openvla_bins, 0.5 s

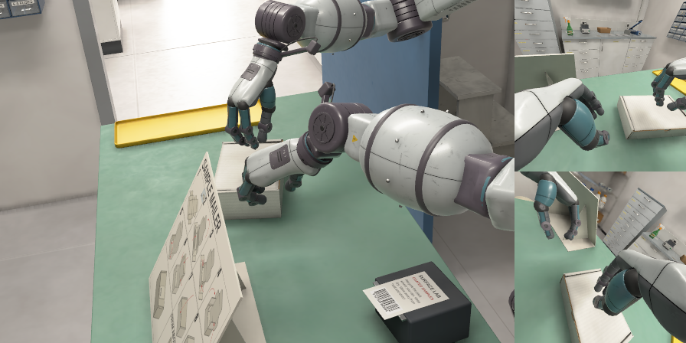R -2 -73 1470, 10 87 48, -75 38 -54, 9, tips 22 43 153, 30 71 155, 6 73 155. L 33 31 1291, 7 44 90, 98 -19 2, 38, tips 21 -29 153, 29 -86 154, 6 -87 154. Base. Camera 1675, -9 -86 -50

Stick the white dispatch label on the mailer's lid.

121 123 120 117 63 98 17 128 126 129 128 131 128 128 128 128 143 124 115 109 134 140 79 128 127 128 128 128 128 128 127 128 128 128 128
